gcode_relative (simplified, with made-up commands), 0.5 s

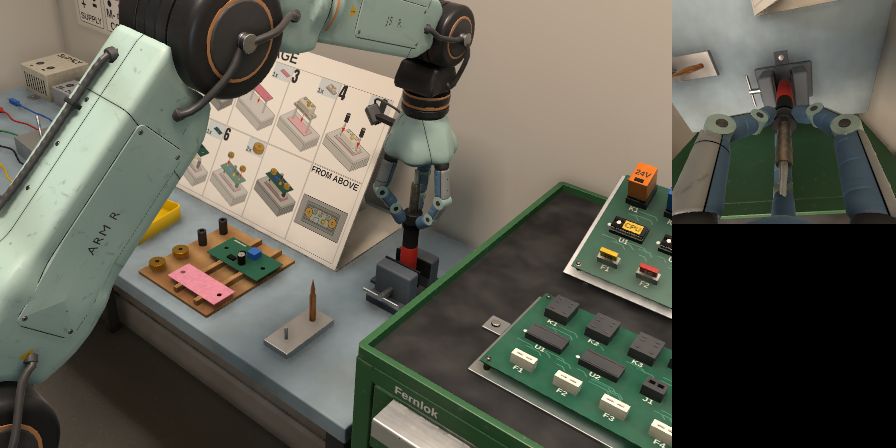R 549 112 141, -1 0 -100, 91 -42 -1, 19, tips 0 -17 146, 16 8 146, -16 7 147. Base. Camera -31 -481 641, 51 67 -54, 81 -59 3

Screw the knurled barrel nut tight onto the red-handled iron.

G91 G1 X-0.3 Y-0.5 Z-0.3 A-0.3 B-0.7 C-58.8 S4.3
M100 (middle) 0.2 1.4 -0.7
